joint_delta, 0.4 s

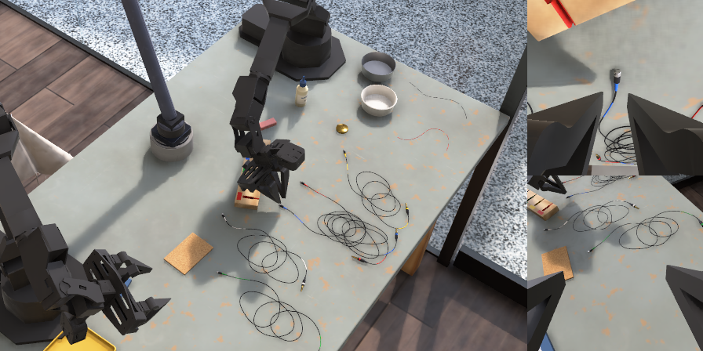R joints -22 -23 133 53 81 77, 311 -400 201, 24 75 -62, 93 -35 -7, 66. L joints 73 34 82 -34 61 91, 302 12 35, 51 4 -86, -3 100 3, 16. Camera 821 -881 1338, -34 54 -77, 81 59 5

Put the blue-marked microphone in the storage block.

L490516509493469511500
